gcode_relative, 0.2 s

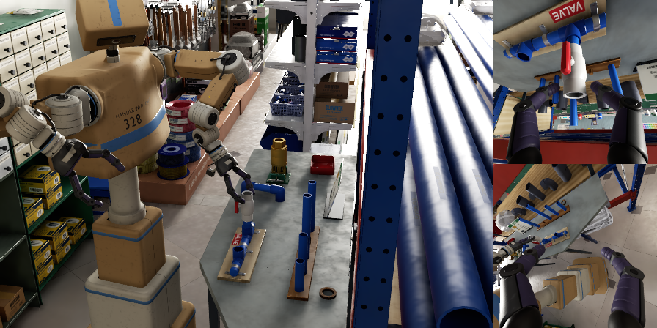R 228 -423 1277, 59 35 -73, -12 -85 -51, 91, tips 0 -56 146, 0 51 147. L 410 66 1038, 60 -9 -79, 15 99 0, 49, tips 0 33 145, 0 -32 146. Base. Camera 971 -1504 1899, -31 86 -41, 94 33 -1

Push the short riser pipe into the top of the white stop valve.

T1 G91 G1 X17.1 Y6.8 Z-9.5 A7.4 B8.6 C-10.1 S74.4
T1 M100 (thumb) 0.0 5.3 0.0
T1 M100 (index) 0.0 -6.3 0.0
T2 G91 G1 X-0.5 Y-0.2 Z8.7 A0.0 B0.0 C0.0 S52.2
